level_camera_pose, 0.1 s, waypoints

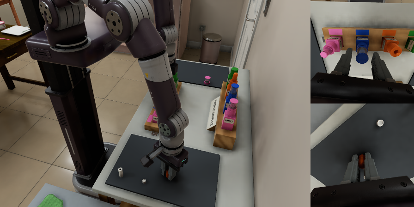R 47 623 423, 0 100 0, -75 -1 66, 16. L 42 522 759, 0 100 0, 45 0 89, 46. Base. Camera 646, 0 62 78, 100 -1 0
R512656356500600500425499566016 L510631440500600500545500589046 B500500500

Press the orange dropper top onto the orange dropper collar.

R512646357500600500425500566009 L516623445500600500546500589046
